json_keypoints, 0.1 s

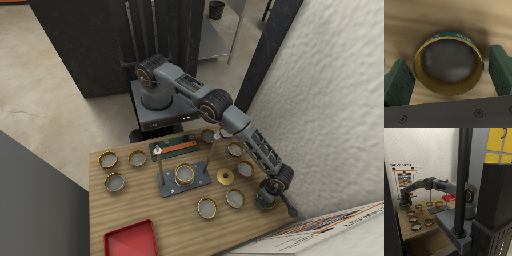R 636 331 32, 19 5 -98, 28 -96 0, 94. Base. Camera 689 -90 807, -52 25 -82, 33 94 8
{"arm": {"points": [613.6, 324.8, 149.6, 620.3, 386.1, 31.9, 652.2, 276.6, 31.9]}, "base": [0.0, 0.0, 0.000]}

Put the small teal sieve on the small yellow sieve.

{"arm": {"points": [613.7, 324.6, 142.1, 620.7, 386.0, 24.5, 652.7, 276.6, 24.5]}}
